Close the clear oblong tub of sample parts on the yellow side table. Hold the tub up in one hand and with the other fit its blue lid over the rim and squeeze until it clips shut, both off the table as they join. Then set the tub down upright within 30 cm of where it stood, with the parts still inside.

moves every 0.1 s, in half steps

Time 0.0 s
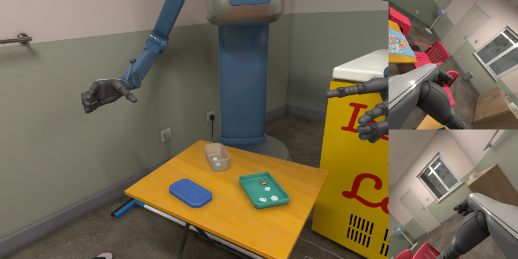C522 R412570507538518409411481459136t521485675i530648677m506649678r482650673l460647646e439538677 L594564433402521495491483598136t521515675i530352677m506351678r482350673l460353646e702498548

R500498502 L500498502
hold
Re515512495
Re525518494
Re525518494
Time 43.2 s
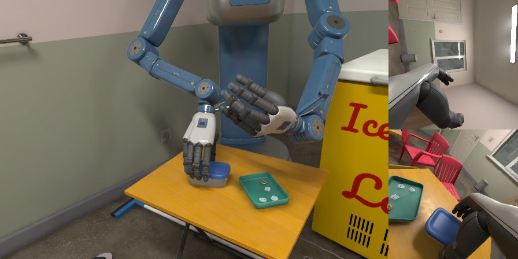C522 R499630478499600500470500405115t521497676i530633678m505633678r482633673l462629654e434540587 L522544434426438527534500594110t516487677i530356678m506356678r482425671l452399660e617524529

R500480500t500494500m500508500l500511496
R502468502t500498500l499508497
R503452504t501502500l498508497e486486490
R503440508e480482491
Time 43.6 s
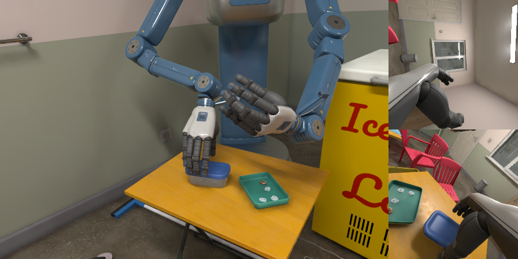C522 R499623478499600499470499405123t521494676i530638678m505639678r482639673l461638651e432539587 L522544434426438527534500594110t516487677i530356678m506356678r482425671l452399660e617524529

R505428515e479482495
R508426525e480484499
R509432531e482486503
R509444531e484490503
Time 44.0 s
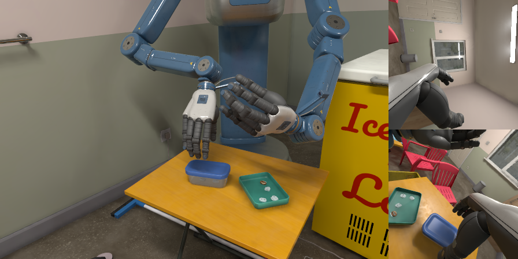C522 R500609483499600499470499405122t522495676i530638678m505639678r482639673l461638651e427535588 L522543434426438527534500594110t516487677i530356678m506356678r482425671l452399660e617524529

R508460527
R507474519
R504486510
hold
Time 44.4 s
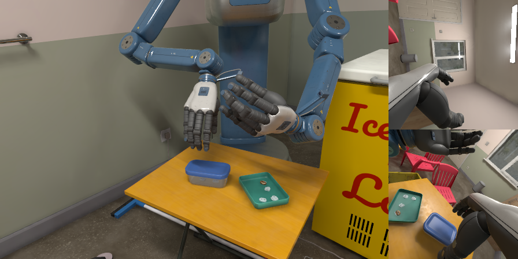C522 R501605486499600500470499405122t522495676i530638678m505639678r482639673l461638651e425535589 L522544434426438527534500594110t516487677i530356678m506356678r482425671l452399660e617524529

hold
hold
hold
hold
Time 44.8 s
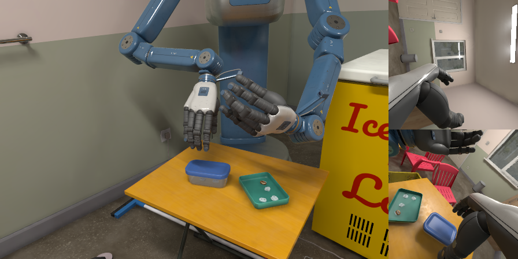C522 R501605486499600500470500405122t522495676i530638678m505639678r482639673l461638651e425534589 L522544434426438527534500594110t516487677i530356678m506356678r482425671l452399660e617524529

hold
hold
hold
hold
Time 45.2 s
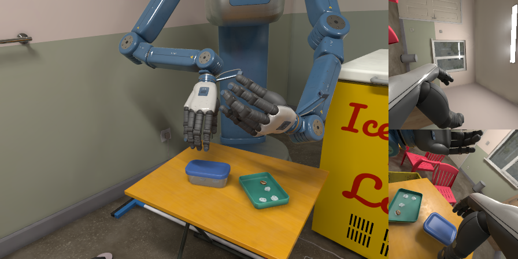C522 R501605486499600500470500405122t522495676i530638678m505639678r482639673l461638651e425534589 L522544434426438527534500594110t516487677i530356678m506356678r482425671l452399660e617524529

done
